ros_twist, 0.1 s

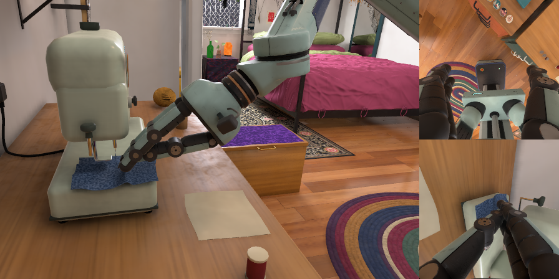R 336 -730 94, 53 -56 -64, 40 -49 77, 0, tips 0 26 174, 15 26 191, -15 25 191. L 528 -6 372, 0 0 -100, 0 -100 0, 152, tips 0 92 177, 15 -91 178, -15 -91 178. Camera 690 -418 320, -81 -46 -36, -50 86 4

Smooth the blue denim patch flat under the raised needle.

right_twist: {linear: {x: 0.045, y: -0.044, z: -0.031}, angular: {x: -0.04, y: -0.10, z: 0.01}}
right_gripper: {position: 0.000}
right_thumb: {thumb_x: 0.000, thumb_y: 0.000, thumb_z: 0.000}
right_index: {index_x: 0.000, index_y: 0.000, index_z: 0.000}
right_middle: {middle_x: 0.000, middle_y: 0.000, middle_z: 0.000}
left_twist: {linear: {x: 0.000, y: 0.000, z: 0.000}, angular: {x: 0.00, y: 0.00, z: 0.00}}
left_gripper: {position: 0.152}
left_thumb: {thumb_x: 0.000, thumb_y: 0.000, thumb_z: 0.000}
left_index: {index_x: 0.000, index_y: 0.000, index_z: 0.000}
left_middle: {middle_x: 0.000, middle_y: 0.000, middle_z: 0.000}
